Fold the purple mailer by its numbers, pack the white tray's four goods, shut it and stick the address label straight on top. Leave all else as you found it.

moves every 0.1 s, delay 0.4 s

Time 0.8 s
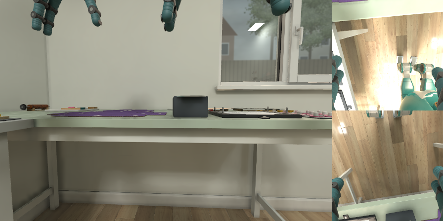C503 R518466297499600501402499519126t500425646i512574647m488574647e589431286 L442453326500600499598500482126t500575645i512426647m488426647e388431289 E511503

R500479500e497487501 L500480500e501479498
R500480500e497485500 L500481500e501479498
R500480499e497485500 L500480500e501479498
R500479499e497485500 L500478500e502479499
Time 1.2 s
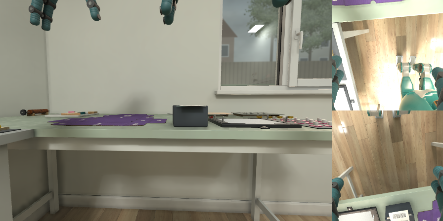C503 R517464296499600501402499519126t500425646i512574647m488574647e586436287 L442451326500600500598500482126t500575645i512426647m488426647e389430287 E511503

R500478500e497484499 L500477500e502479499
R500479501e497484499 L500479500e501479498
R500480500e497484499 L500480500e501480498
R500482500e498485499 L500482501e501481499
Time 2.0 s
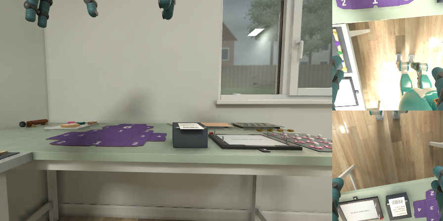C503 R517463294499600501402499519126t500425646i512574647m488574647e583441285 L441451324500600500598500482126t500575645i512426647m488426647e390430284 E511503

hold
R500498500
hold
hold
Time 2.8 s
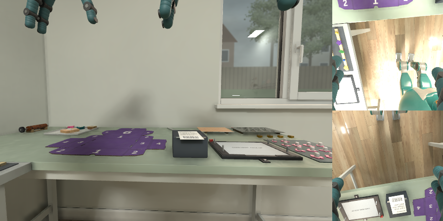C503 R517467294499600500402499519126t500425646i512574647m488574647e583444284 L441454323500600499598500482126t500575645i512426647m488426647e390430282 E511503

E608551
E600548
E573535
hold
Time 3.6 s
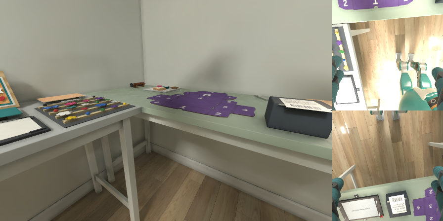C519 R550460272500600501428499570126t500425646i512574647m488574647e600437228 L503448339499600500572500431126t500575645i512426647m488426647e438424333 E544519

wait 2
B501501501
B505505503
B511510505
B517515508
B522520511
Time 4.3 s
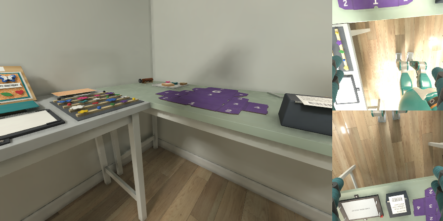C520 R552460270500600501431499572126t500425646i512574647m488574647e600437224 L507447338499600500570500428126t500575645i512426647m488426647e442423335 E546520

B527524514
B531528516
B534531518
B537534519
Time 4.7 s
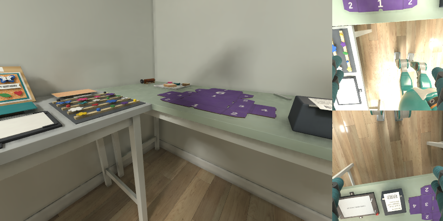C520 R552460270500600501431499572126t500425646i512574647m488574647e600437222 L507447338499600500570500428126t500575645i512426647m488426647e442423334 E546520

B539535520
B540536521
B540537521
L500500500 B539536520
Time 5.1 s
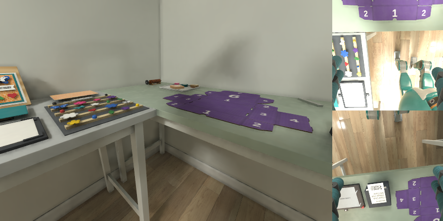C520 R552460270500600501431499572126t500425646i512574647m488574647e600437221 L507447338499600500570500428126t500575645i512426647m488426647e442423333 E546520

B538535520
B536533519
B533530517
B530527515
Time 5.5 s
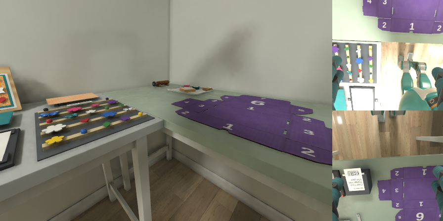C520 R552460270500600501431499572126t500425646i512574647m488574647e600437221 L507447338499600500570500428126t500575645i512426647m488426647e442423332 E546520

B526523513
B521519511
B515514508
B510509505
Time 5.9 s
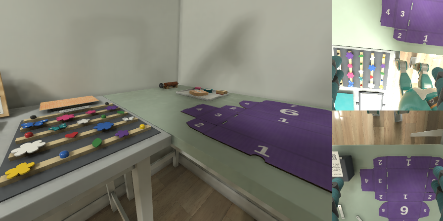C520 R552460270500600501431499572126t500425646i512574647m488574647e600437221 L507447339499600499570500428126t500575645i512426647m488426647e442423333 E546520

B505504503
hold
hold
hold
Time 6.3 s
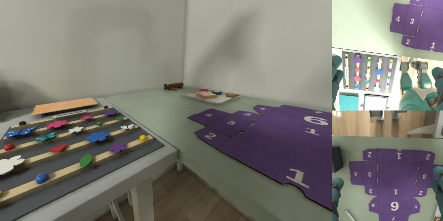C520 R552460270500600501431499572126t500425646i512574647m488574647e600437223 L507447339499600499570500428126t500575645i512426647m488426647e442423334 E546520

hold
hold
hold
hold
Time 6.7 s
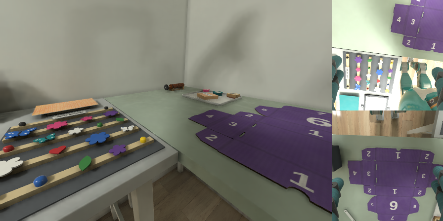C520 R552460270500600501431499572126t500425646i512574647m488574647e600437225 L507447338499600500570500428126t500575645i512426647m488426647e442423335 E546520

E495501
E473504
E442509
E412513
E397516
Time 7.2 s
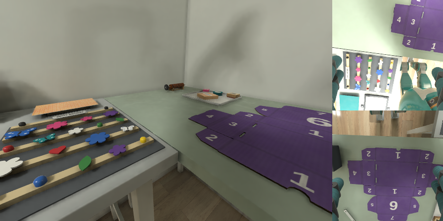C520 R552460270500600501431499572126t500425646i512574647m488574647e600437225 L507447338499600500570500428126t500575645i512426647m488426647e442423335 E546520

E402515
E428511
hold
hold
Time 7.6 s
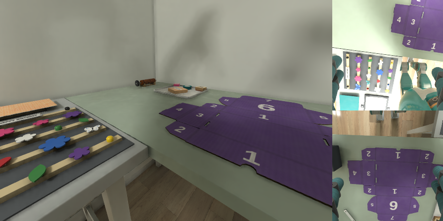C522 R539459283499600501415499552126t500425646i512574647m488574647e597436251 L478446337499600499586500449126t500575645i512426647m488426647e416422317 E531522

hold
hold
hold
hold
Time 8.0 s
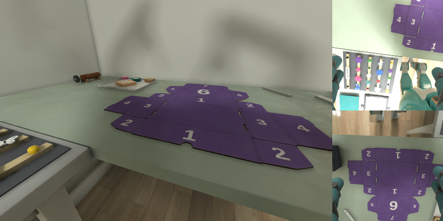C524 R521458292499600501403499524126t500425646i512574647m488574647e586435279 L447445326500600499597500476126t500575645i512426647m488426647e393421288 E514525

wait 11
L502501500500500499500
L504503500500500498500
L507505500499500496500
L510507500499499494500
L513508499499499492500
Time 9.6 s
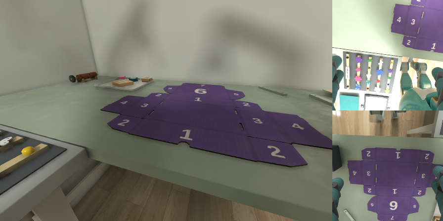C525 R520458292499600501403499523126t500425646i512574647m488574647e585435280 L446445326500600499597500477126t500575645i512426647m488426647e392421287 E513525

L516509498499499491500
L519510497498499489500
L521510497497498487500
L523510496497497486500
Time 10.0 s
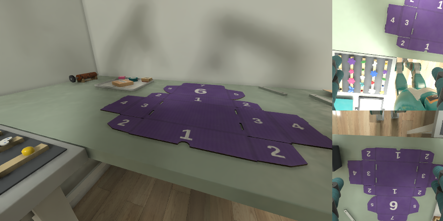C525 R520458292499600501403499523126t500425646i512574647m488574647e585435280 L450448326507600498597493478126t500575645i512426647m488426647e392422287 E513525

L525508494496496485500
L527507493495495483500
L528506492494494482500e491514499
L529503491492493481500
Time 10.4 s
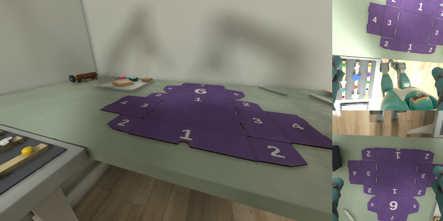C525 R520458292499600501403499523126t500425646i512574647m488574647e585435280 L459452324524597495595475481126t500575645i512426647m488426647e389425287 E513525

L529500491491491480500
L528496491490490479500
L527494492488489478500
L525492494487487478500e489512493
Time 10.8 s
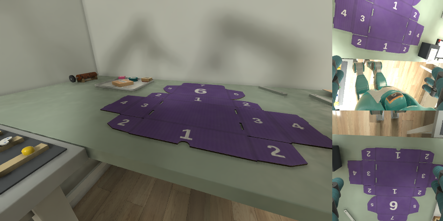C525 R520458293499600500403499523126t500425646i512574647m488574647e585435280 L472455321548587491587451492126t500575645i512426647m488426647e386429287 E513525

L522489496485486478500e488513492
L519487498484485478500e489511491
L515485502483483479500e489509489
L511485506481482479500e489508488
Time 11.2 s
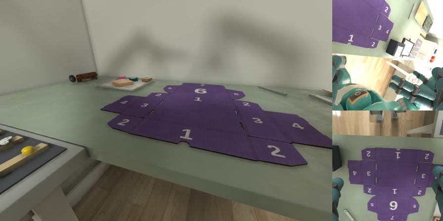C525 R520458292499600501403499523126t500425646i512574647m488574647e585435280 L485453317575565488566427516126t500575645i512426647m488426647e382434285 E513525

L507486509480481479500e490507488
L503487514480480480500
L500489518481479481500
L497491521481479481500
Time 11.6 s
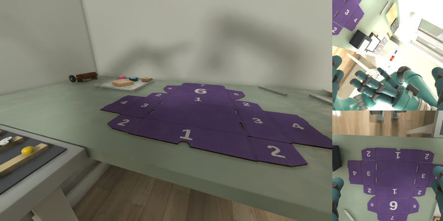C525 R520458293499600500403499523126t500425646i512574647m488574647e585435280 L493446317593536497533419548126t500575645i512426647m488426647e377439281 E513525

L494494525482479482500
L491498530484478485500
L489502533485477487500
L488508533485477490500
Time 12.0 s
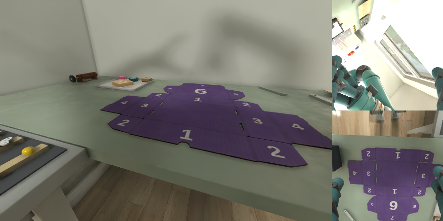C525 R520458292499600501403499523126t500425646i512574647m488574647e585435280 L494440324598509520491435575126t500575645i512426647m488426647e373441276 E513525

L487515534486477495500e505506512
L488523532486478500500e508509517
L491532527485480506500e511509521
L494537520485483511500e513507522
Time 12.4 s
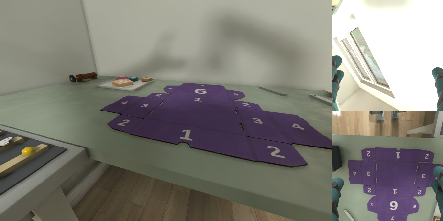C525 R520458292499600501403499523126t500425646i512574647m488574647e585435280 L490440338586497551452461578126t500575645i512426647m488426647e373442275 E513525

L496543512484487515500e516508523
L498546503483491518500
L499546494482495521500
L500545486482498523500e518503521
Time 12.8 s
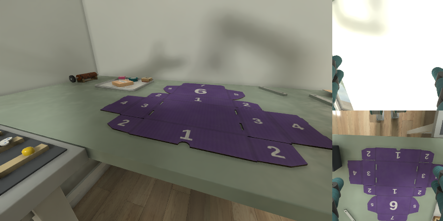C525 R520458292499600501403499523126t500425646i512574647m488574647e585435280 L485452351565514574430474567126t500575645i512426647m488426647e376446282 E513525

L499542479482502523500e518505519
L498539474482505523500e517505517
L497534471483507523500e517504517
L496529469484509522500e516502515
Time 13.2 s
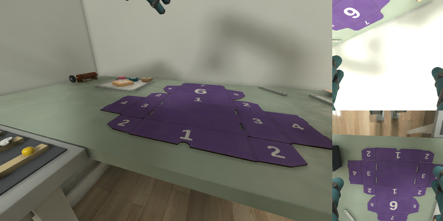C525 R520458292499600501403499523126t500425646i512574647m488574647e585435280 L484473351547550573431470566126t500575645i512426647m488426647e382448291 E513525

L494524468484511520500e515501512
L493519469485512519500e514501511
L492514471487512518500e513500510
L492510473488511516500e512500509
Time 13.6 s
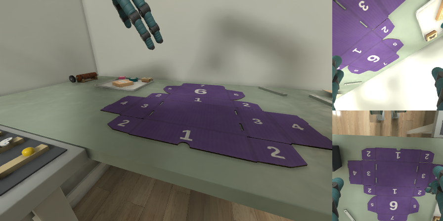C525 R520458292499600501403499523126t500425646i512574647m488574647e585435280 L482490339530580553449467579126t500575645i512426647m488426647e390450299 E513525

L493508476489510513500e513501508
L493506479490510511500e510501506
L494503483491509510500e509501506
L495501487493507508500
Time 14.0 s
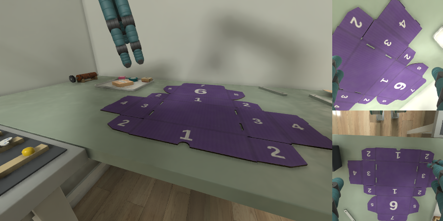C525 R520458292499600501403499523126t500425646i512574647m488574647e585435280 L478498325512594530473474593126t500575645i512426647m488426647e396450303 E513525

L496501490495505505500
L497500494497503503500
L499500497
L500500499500500501500
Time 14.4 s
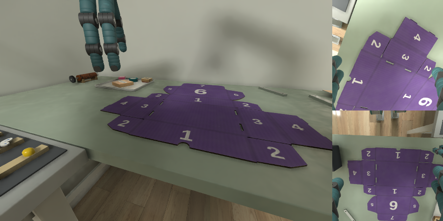C525 R520458292499600500403499523126t500425646i512574647m488574647e585435280 L475500316500599515490485598126t500575645i512426647m488426647e401451306 E513525

hold
hold
R500502503500501501500t500503500i500497500m500497500 L501501500t500497500i500503500m500503500
R500505506500502502500t500505500i500495500m500495500e506499497 L503501499t500488500i500512500m500512500
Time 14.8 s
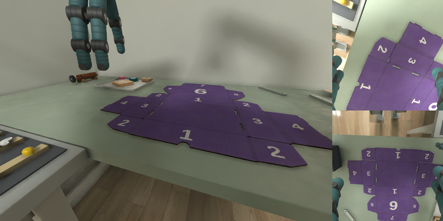C525 R520458292499600501403499523126t500425646i512574647m488574647e585435280 L474500313496599512495488599126t500575645i512426647m488426647e402451307 E513525

R501508509500502503500e509496494 L504502498t500488500i500512500m500512500
R501509511500503504500t500504500i500496500m500496500e511496493 L504502497t500490500i500511500m500511500
R501511515500504505500t500504500i500496500m500496500e512500494 L505502497t500493500i500511500m500511500
R501512517501505507500i500496500m500496500e513499493 L507502497t500494500i500511500m500511500
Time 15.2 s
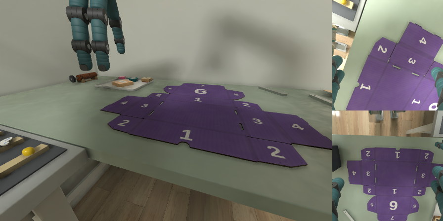C525 R520459293498600501403498524126t500427646i512572647m488572647e586435280 L474500313496599512495488599126t500573646i512428647m488429647e403451307 E513525

R501517519500506507500t500503500i500496500m500496500e514504494 L508505496t500495500i500511500m500511500
R501517521500506508500t500503500i500496500m500496500e511508497 L508504495t500494499i500511498m500511498
R501517522500506508500i500496500m500496500e510512499 L509504495t500493500i500511494m500511494
R502517522501506508500t500503500i500496500m500496500e509514500 L510504495t500492500i500512488m500512488
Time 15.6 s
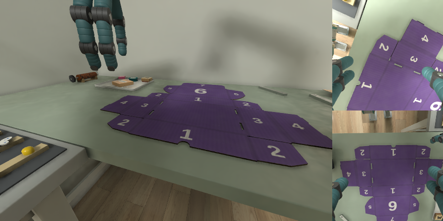C525 R520463299492600501405492529115t500433646i512566647m488566647e590434277 L476501312496599512495488599098t500559646i512444647m488444647e405451309 E513525

R501518521500506507500t500503500i500496500m500496500e508516501 L511505494t500491498i500505493m500505493
R501517521500506507500t500503500i500496500m500496500e507517502 L512505493t500491494i500504493m500504493
R501517521501506508500t500503500i500496500m500496500e507523502 L512505493t500491491i500503495m500503495
R501518521500506508500t500503500i500496500m500496500 L512505493500501499500t500492490
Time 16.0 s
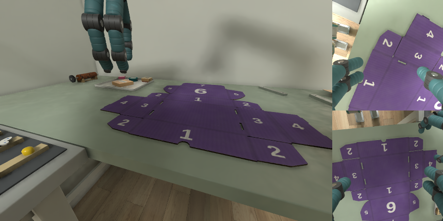C525 R520470308480598502409481538107t500436646i512561647m488561647e595437276 L480503310496599512495488599075t500552646i512459643m488459643e409452311 E513525

R501516521500506508500t500503500i500496500m500496500 L513505493
R501518522500507507500t500503500i500496500m500496500 L512507493500500500500t500497495
R501517522501507507500t500504500i500496500m500496500 L512507493t500498498
R501518521501506508500i500496500m500496500 L512507494t500498503i500503499m500503499
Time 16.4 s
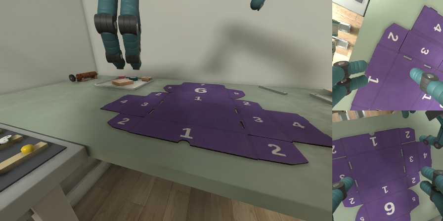C525 R521477318469595505416471546098t500440646i512556647m488556647e598445277 L485504307496599512495488599056t500539639i512466633m488466633e414453313 E513525

R501518521501506508500t500504500i500496500m500496500 L510508494t500501502i500500499m500500499
R500517521500506508500t500504500i500496500m500496500 L509510495t500500499i500501500m500501500
R500517521500506508500t500504500i500496500m500496500 L508511496t500499496i500499500m500499500
R501518521501506507500t500504500i500496500m500496500 L506511497t500499497
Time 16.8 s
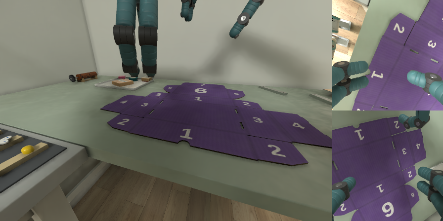C525 R521485328459591508425462554090t500444646i512551647m488551647e600452277 L491507304496599513495487599051t500535632i512467632m488467632e421455315 E513525

R501517521501506507500t500504500i500496500m500496500 L505512497
R501517521500506508500t500504500i500496500m500496500 L503512498
R501518521500506508500t500503500i500495500m500495500 L502511499
R501519520500506507500t500503500i500495500m500495500 L501510499
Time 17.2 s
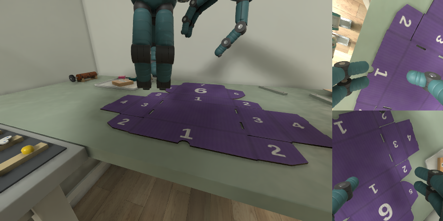C525 R521493337450585513436453560081t500449646i512547647m488547647e600460277 L495512302496599512495487599049t500534632i512468632m488468632e426457317 E513525

R501520518501506506500t500503500i500495500m500495500e498514499 L500509499
R500522514501505505500t500503500i500495500m500495500e498514499 L500508500
R500523510500503504500t500504500i500495500m500495500e498514499 L500506500
R500524506500502503500t500504500i500495500m500495500 L500506500
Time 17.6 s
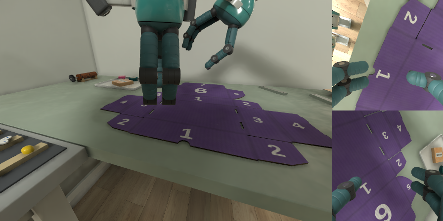C525 R522501347441579517447446565071t500453646i512542647m488542647e600468278 L496517301496599512495488599049t500534631i512467632m488467632e428461317 E513525

R500519503t500504500i500495500m500495500 L500504501
R500516500t500505500i500495500m500495500 L500503500
R500511500t500505500i500494500m500494500 L500502500
R500508500t500505500i500494500m500494500
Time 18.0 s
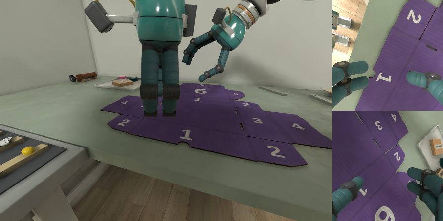C525 R522511353437575521455443568062t500457646i512536647m488536647e599475278 L496521301496599512495488599049t500534631i512467632m488467632e428463317 E513525

R500505500t500505500i500494500m500494500 L500501500
R500503500t500506500i500494500m500494500 L500502500
R500502500t500506500i500494500m500494500
Rt500506500i500494500m500494500
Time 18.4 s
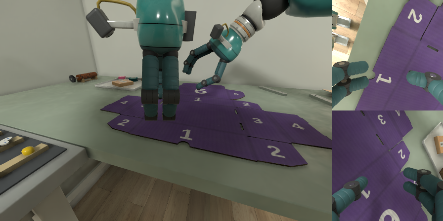C525 R522517353437574522456442568050t500463646i512530647m488530647e598479277 L496522301496599512495487599049t500534631i512467632m488467632e428464317 E513525

Rt500506500i500494500m500494500
Rt500506500i500494500m500494500
Rt500506500i500494500m500494500
Rt500506500i500494500m500494500
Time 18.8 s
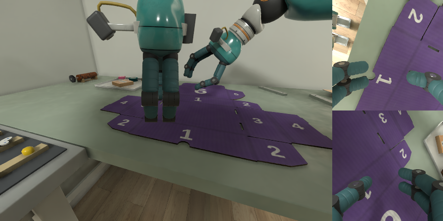C525 R522518353437574522456442568036t500469646i512523647m488523647e598480277 L496523301496599512495488599049t500534631i512467632m488467632e428464317 E513525

Rt500506500i500494500m500494500
Rt500506500i500494500m500494500
Rt500506499i500494499m500494499
Rt500506499i500494499m500494499
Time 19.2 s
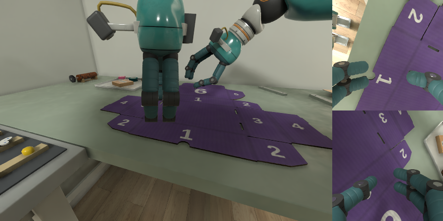C525 R522518353437574522456442568022t500477646i512516647m488516647e598480277 L496522301496599512495487599049t500534631i512467632m488467632e428464317 E513525

Rt500506500i500494500m500494500
Rt500505500i500496500m500496500
R500504500t500505500 L500503500
R500512500t500505500 L500510500
